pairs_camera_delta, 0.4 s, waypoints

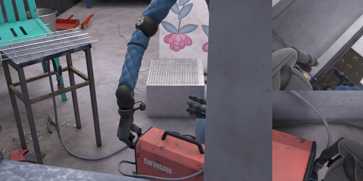R 10 214 1548, 57 61 55, -62 76 -20, 8, tips 16 30 123, 25 63 125, 6 45 63, -14 43 56. L 235 30 1336, -63 -37 69, 76 -11 64, 96, tips 17 13 122, 29 -106 123, 6 -107 125, -18 -107 121. Camera 1088, -5 -89 -46

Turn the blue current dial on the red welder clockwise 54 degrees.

R: position x=+1 y=+1 z=+1 rotation rx=-0.1 ry=-0.1 rz=+0.0 grip=+11 thumb thumb_x=+1 thumb_y=-8 thumb_z=+0 index index_x=+1 index_y=+9 index_z=-1 middle middle_x=+0 middle_y=-1 middle_z=+6 ring ring_x=+0 ring_y=-1 ring_z=+5 | L: position x=+0 y=+0 z=+0
